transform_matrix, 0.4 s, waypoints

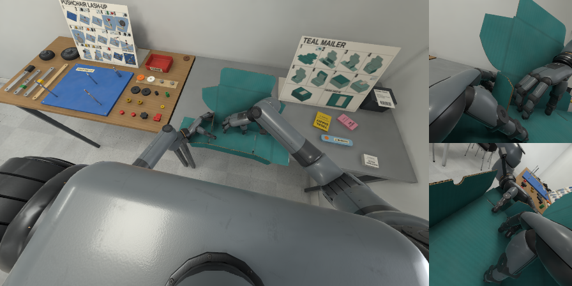R 475 -13 818, 1 0 -100, -4 100 0, 78, tips 17 1 125, 28 96 125, 6 95 124, -16 91 122. L 475 95 821, 22 -88 -43, -93 -7 -35, 96, tips 33 8 123, 30 -115 119, 6 -103 125, -18 -106 122. Base. Head 12 66. Camera 102 14 1456, 41 8 -91, 21 -98 0
right matrix: -0.999 -0.040 0.013 0.475 -0.040 0.999 -0.001 -0.013 -0.013 -0.001 -1.000 0.818; gripper: 0.078; thumb: 0.017 0.001 0.125; index: 0.028 0.096 0.125; middle: 0.006 0.095 0.124; ring: -0.016 0.091 0.122
left matrix: -0.277 -0.935 0.223 0.475 -0.476 -0.068 -0.877 0.095 0.835 -0.349 -0.426 0.821; gripper: 0.096; thumb: 0.033 0.008 0.123; index: 0.030 -0.115 0.119; middle: 0.006 -0.103 0.125; ring: -0.018 -0.106 0.122
base: 0.000 0.000 0.000
head: 0.210 1.146

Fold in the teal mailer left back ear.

right matrix: -1.000 -0.023 -0.009 0.480 -0.023 1.000 -0.012 -0.018 0.009 -0.012 -1.000 0.806; gripper: 0.082; thumb: 0.017 -0.002 0.124; index: 0.028 0.095 0.125; middle: 0.006 0.097 0.124; ring: -0.017 0.094 0.121
left matrix: -0.296 -0.932 0.210 0.471 -0.490 -0.041 -0.871 0.087 0.820 -0.360 -0.444 0.806; gripper: 0.084; thumb: 0.025 0.011 0.123; index: 0.028 -0.092 0.126
